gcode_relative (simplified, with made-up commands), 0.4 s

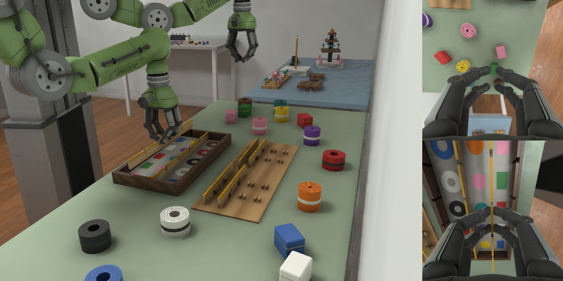R 206 7 69, 1 0 -100, -97 26 -1, 0, tips 19 -7 146, 18 6 146, -18 5 145, -18 -8 146. L 400 349 233, -1 0 -100, -97 24 1, 8, tips 18 12 146, 18 -12 146, -18 -12 147, -18 12 147. Base. Camera 495 -905 439, -16 91 -38, 99 15 -3

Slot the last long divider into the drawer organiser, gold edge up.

T1 G91 G1 X0.6 Y0.3 Z-8.5 A0.6 B-0.1 C0.5 S0.0
T1 M100 (middle) 0.0 0.8 1.6
T2 G91 G1 X0.0 Y0.0 Z0.0 A0.0 B0.0 C0.0 S8.1
